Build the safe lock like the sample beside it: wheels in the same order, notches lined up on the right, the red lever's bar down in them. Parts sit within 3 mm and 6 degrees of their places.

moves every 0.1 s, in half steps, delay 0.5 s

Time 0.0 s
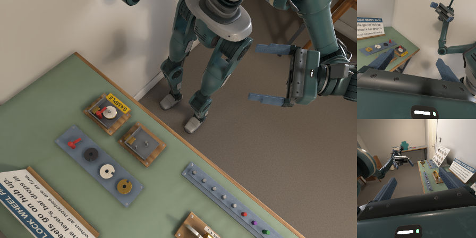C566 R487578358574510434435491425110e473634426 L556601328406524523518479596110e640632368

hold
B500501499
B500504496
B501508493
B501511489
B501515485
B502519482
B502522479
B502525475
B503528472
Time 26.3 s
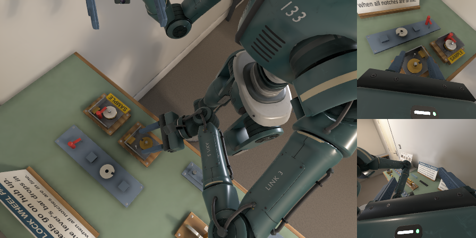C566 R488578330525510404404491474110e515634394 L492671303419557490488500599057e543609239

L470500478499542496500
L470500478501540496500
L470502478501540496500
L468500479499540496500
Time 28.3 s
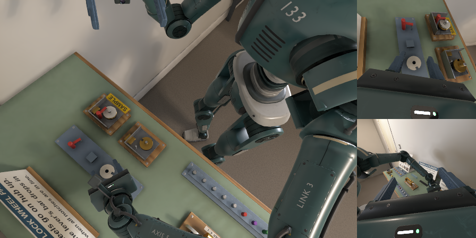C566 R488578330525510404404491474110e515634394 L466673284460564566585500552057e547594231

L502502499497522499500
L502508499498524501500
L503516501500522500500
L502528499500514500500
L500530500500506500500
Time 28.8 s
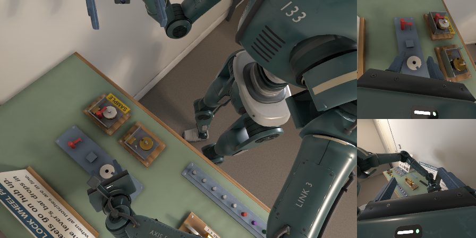C566 R488578330525510404404491474110e515634394 L466674284464564568588500547057e545594232

L500526500
L500516500
hold
L500502500
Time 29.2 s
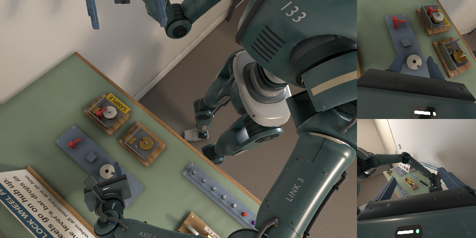C566 R488578330525510404404491474110e515634394 L467677283475565572594500533057e541597236

L500500500500500500480
hold
hold
hold
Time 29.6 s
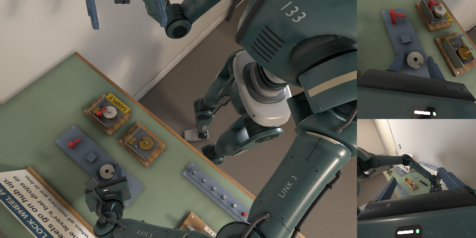C566 R488578330525510404404491474110e515634394 L467681283475565572595500532057e541600237

hold
hold
L500490500500500500490
L501476502500498500500
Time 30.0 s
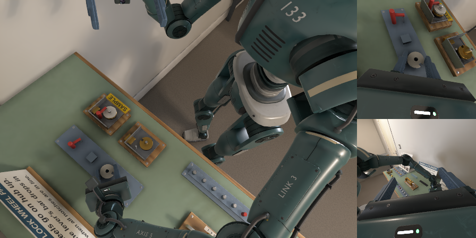C566 R488578330525510404404491474110e515634394 L467681284475564572595500532043e541600237

L503460503500488500500
L506452504500480500500
L508460506500470500500
L511476509500464500500
L514490510503460501500
L512498511503460501500
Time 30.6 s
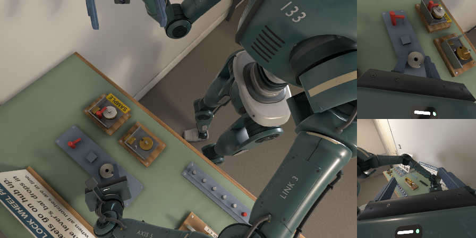C566 R488578330525510404404491474110e515634394 L467677284474565572594500534043e543597235

L511500509500460500500
L511500509500460500500
L511500509500460500500
L512500511500460500500e480478509
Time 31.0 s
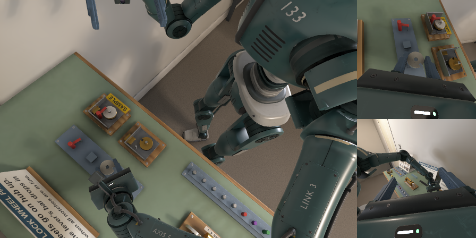C566 R488578330525510404404491474110e515634394 L469670285459565564584500554043e550590229

L511498509500460500500e483486507
L513500508500460500500e491504505
L513500508498460501500e499522503
L515502508498460501500e503540503
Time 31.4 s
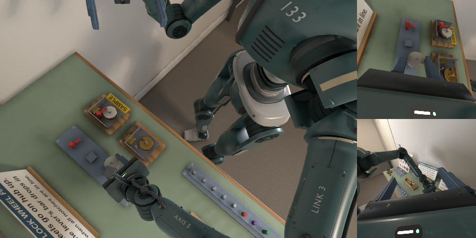C566 R488578330525510404404491474110e515634394 L472670288441564549564500577043e550585228

L513502508500460500500e500544506
L513500508501460502500
L513498508501460502500
L513498508500458500500
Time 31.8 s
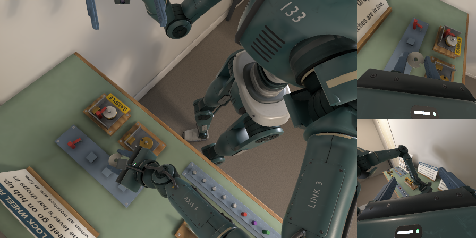C566 R488578330525510404404491474110e515634394 L474670290430564530539499592043e548585229

L513500508500458500500
L513500508500460500500
L513500508500460500500
L516500510500460500500
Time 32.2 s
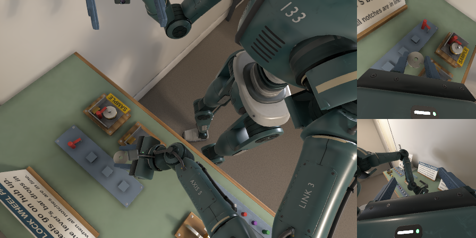C566 R488578330525510404404491474110e514634394 L478670292424564508511500599043e546593231

L516500510498460501500
L515500508498458501500
L515500508500458500500e465524549
L516500510500460500500e467520548
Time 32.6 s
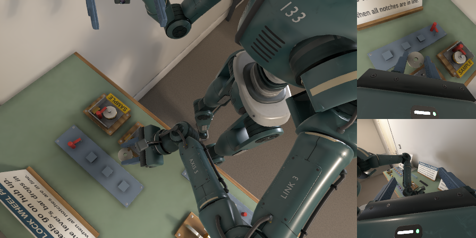C566 R488578330525510404404491474110e514634394 L480670293425565486481500598043e539600238

L514498510500460500500e474524548
L516500510500460500500
L516500510500460500500
L518502509500460500500
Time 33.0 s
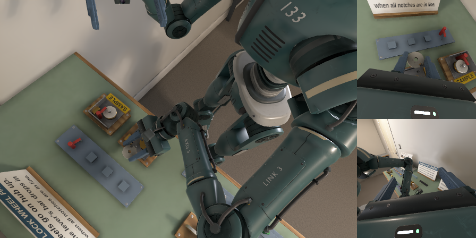C566 R488578330525510404404491474110e514634394 L484670295433565464453500588043e532607248

L516502512500460500500e477510545
L516500512501460502500e455472550
L514498510501460502500e448450553
L516498510500460500500e455454550
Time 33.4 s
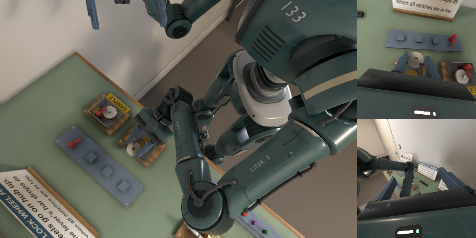C566 R488578330525510404404491474110e515634394 L487670297446565446429500570043e528613257

L516500510500460500500e467466547
L516500510500460500500e477476539
L516500512502460499500e483482533
L516500512502464499500e488488527
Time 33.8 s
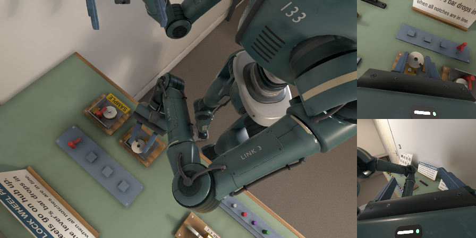C566 R488578330525510404404491474110e514634394 L491670300464564433412499547043e520610268

L511500507500474500500e492492520
L508500504500484500500e495496512
L504500501500492500500
L501500502502496499500e496490506
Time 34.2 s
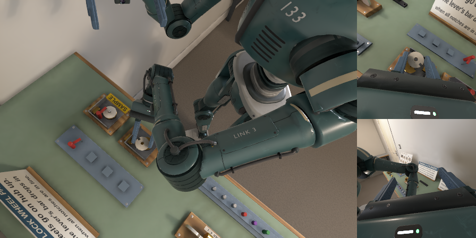C566 R488578330525510404404491474110e515634394 L494670302485564425402500519043e515604276

Le494484506
L498500501500500500500
hold
hold
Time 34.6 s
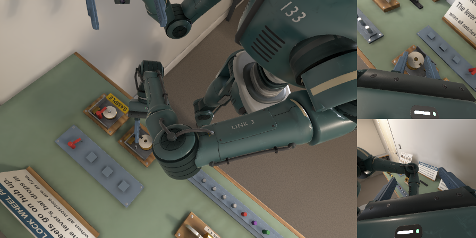C566 R488578330525510404404491474110e514634394 L496670303498564423400499502043e513603279

L502502499e497492503
L502504499500502500500e495486504
L500506500e494488508
L500506500499502498500e496492508
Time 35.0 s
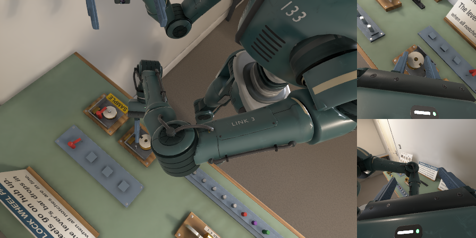C566 R488578330525510404404491474110e515634394 L496670303499565424400500500043e513601280

L500508500e496492508
L500508500e496490508
L500508500e495492512
L500508500e497492509
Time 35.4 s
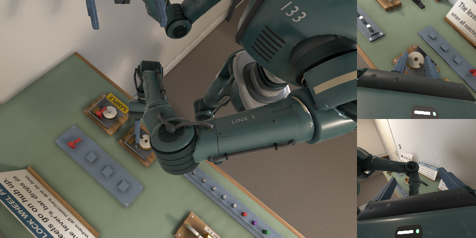C566 R488578330525510404404491474110e515634394 L496671303499565424400500501043e512599281

L500510500e498496507
L500510500
L500510500
L500510500
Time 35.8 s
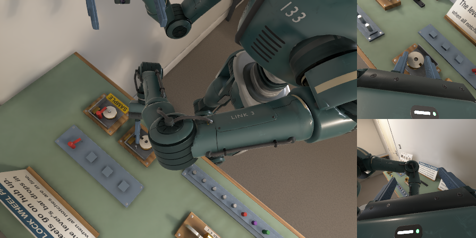C566 R488578330525510404404491474110e514634394 L496673303499564423400501502043e511597283

L500510500
hold
L500504500
hold
